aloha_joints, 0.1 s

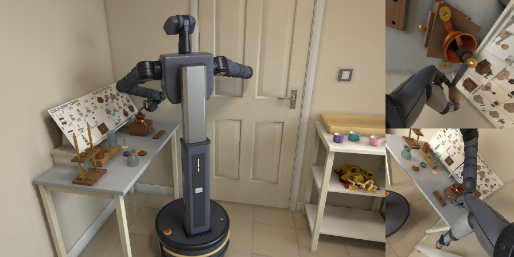R joints 61 60 -71 133 82 -58 -11, 360 -112 1047, 0 0 -100, 18 98 0, 96, tips 15 -12 123, 21 106 124, 4 106 125, -13 107 122, -28 104 102. L joints 65 27 -102 93 14 -87 -66, 605 194 951, 87 49 0, 0 0 100, 29, tips 14 -9 125, 16 -60 124, 7 -45 63, -10 -43 56, -22 -42 51. Torso joints 805. Base. Camera -1470 412 1541, 89 -26 -36, -29 -96 -3
[1.138, 0.465, -1.782, 1.625, 0.245, -1.525, -1.155, 0.30, 0.014, -0.009, 0.125, 0.016, -0.060, 0.124, 0.007, -0.045, 0.063, -0.010, -0.043, 0.056, -0.022, -0.042, 0.051, 1.059, 1.043, -1.236, 2.320, 1.429, -1.021, -0.200, 1.00, 0.015, -0.012, 0.123, 0.021, 0.106, 0.124, 0.004, 0.106, 0.125, -0.013, 0.107, 0.122, -0.028, 0.104, 0.102, 0.805, 0.000, 0.000, 0.000]

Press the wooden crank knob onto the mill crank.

[1.138, 0.469, -1.783, 1.638, 0.238, -1.531, -1.146, 0.14, 0.023, -0.047, 0.116, 0.022, -0.030, 0.108, 0.006, -0.044, 0.063, -0.010, -0.043, 0.056, -0.021, -0.041, 0.051, 1.060, 1.043, -1.236, 2.321, 1.428, -1.021, -0.198, 1.00, 0.015, -0.012, 0.123, 0.021, 0.106, 0.124, 0.004, 0.106, 0.125, -0.013, 0.107, 0.122, -0.028, 0.104, 0.102, 0.805, 0.000, 0.000, 0.000]
